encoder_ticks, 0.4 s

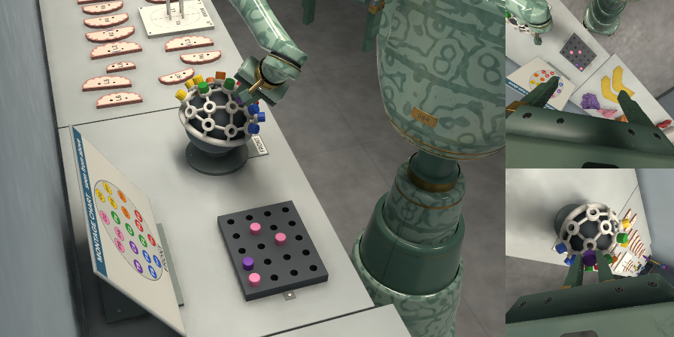R joints 76 61 -110 127 103 -133 -78, 288 -385 1050, -5 -60 -80, 35 -76 55, 23. L joints 130 -6 -102 63 -88 116 -152, 405 -74 1413, 0 0 -100, 0 100 0, 110. Torso joints 509. Base. Camera 1180 427 1959, -55 -48 -69, -67 74 2
2910,2747,796,3493,3218,539,1159,23,3530,1979,892,2768,1051,3371,320,110,509,0,0,2048

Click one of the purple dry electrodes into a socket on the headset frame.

2885,2757,799,3480,3173,561,1129,12,3531,1979,891,2767,1051,3372,320,110,509,0,0,2048
